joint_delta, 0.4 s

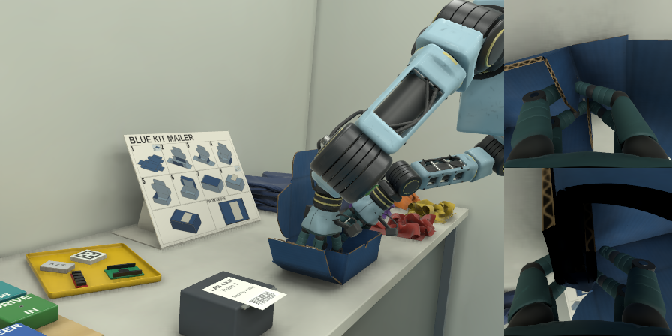R joints 16 36 -65 108 0 -52 -18, 426 -59 38, 58 27 -77, -12 96 25, 33, tips 19 -26 130, 19 23 130, -19 8 128, -19 -23 130. L joints 21 42 -61 112 31 -82 -37, 361 157 30, 13 1 -99, 11 99 3, 0, tips 17 -11 121, 19 -25 131, -19 -6 126, -19 8 127. Torso joints 791. Base. Camera -198 1068 392, 63 -76 -15, -76 -64 6

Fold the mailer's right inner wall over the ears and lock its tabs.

R610425474429705306366510t500498501i500506500m500499500r500496500 L500498497497497498500500t500487488i500520495m500512494r500487493 B500500500
